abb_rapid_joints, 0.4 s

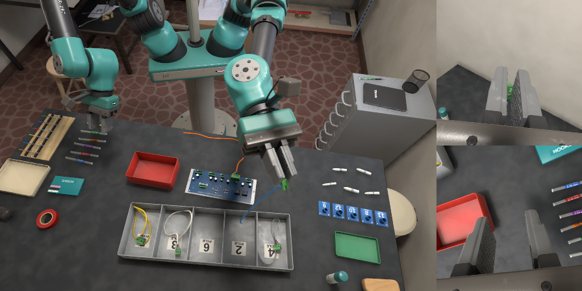R joints 5 21 106 114 -32 69, 601 -335 212, 50 -26 -83, -46 -89 0, 35. L joints -15 53 55 -119 27 -76, 954 95 479, 99 12 -12, 12 -99 0, 9. Camera 1119 -29 851, -53 6 -85, 13 99 -1
T_ROB_R: MoveAbsJ [5.4,21.3,106.4,114.2,-31.6,68.7], vmax, fine, tool0;
T_ROB_R: g_MoveTo 34.9;
T_ROB_L: MoveAbsJ [-14.5,53.1,55.4,-119.3,27.2,-75.6], vmax, fine, tool0;
T_ROB_L: g_MoveTo 8.9;

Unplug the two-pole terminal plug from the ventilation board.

T_ROB_R: g_MoveTo 35.5;
T_ROB_L: MoveAbsJ [-12.3,51.2,62.8,-124.7,25.9,-71.7], vmax, fine, tool0;
T_ROB_L: g_MoveTo 0.0;
